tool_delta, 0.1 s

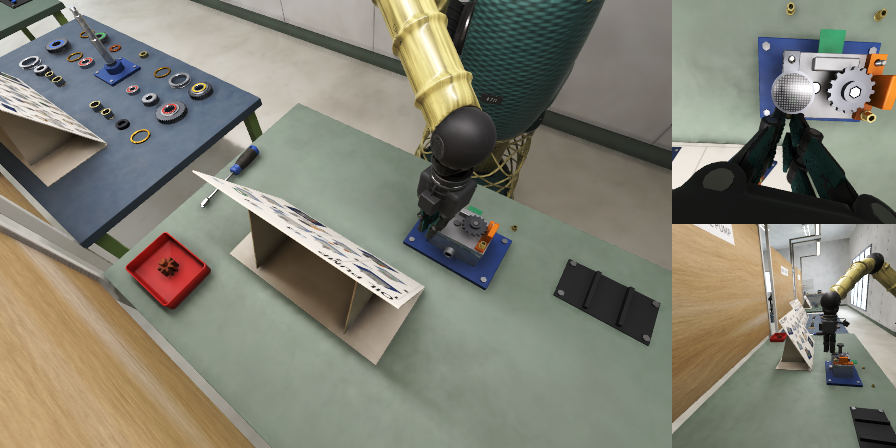R 153 568 339, 0 100 -1, 62 0 -78, 9. Base. Camera 674, -7 85 52, 100 8 0

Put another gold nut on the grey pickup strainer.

R501501497500500500491 B500500500
